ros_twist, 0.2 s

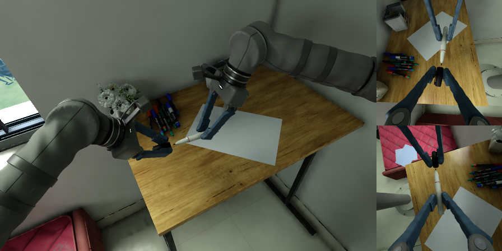R 547 -6 127, -4 46 -89, 100 8 0, 13. L 541 113 119, 24 -59 -77, -96 -6 -26, 19. Camera 129 127 590, 69 -15 -71, -27 -96 -7

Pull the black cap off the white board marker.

right_twist: {linear: {x: -0.054, y: -0.009, z: -0.072}, angular: {x: 0.04, y: 0.01, z: -0.02}}
right_gripper: {position: 0.000}
left_twist: {linear: {x: 0.044, y: 0.048, z: -0.036}, angular: {x: -0.01, y: 0.15, z: 0.04}}
left_gripper: {position: 0.000}
